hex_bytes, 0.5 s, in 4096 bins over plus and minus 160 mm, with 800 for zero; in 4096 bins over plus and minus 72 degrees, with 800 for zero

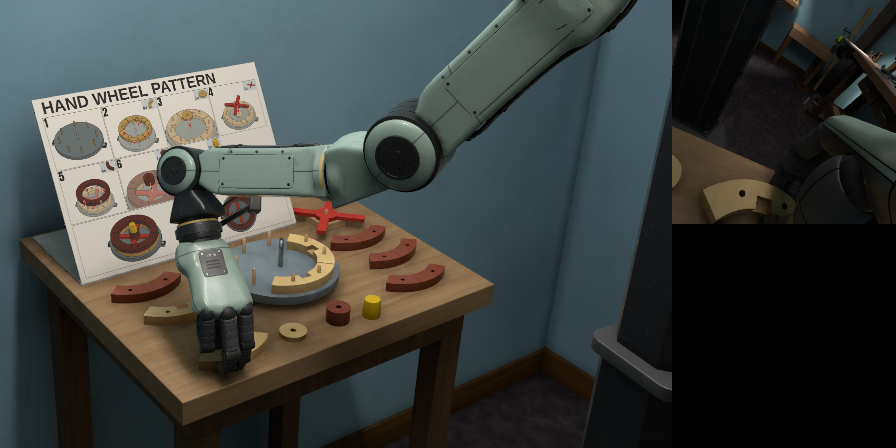R -104 834 1226, 0 100 0, 40 0 -92, 25, tips 20 32 149, 31 76 150, 8 77 150, -14 49 79. Base. Camera 854, 3 45 89, 100 -6 0

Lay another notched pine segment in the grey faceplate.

7FC7FB7DD800800800F2082997477A7EB74A7BF7EE74D7B18008017C0800800800
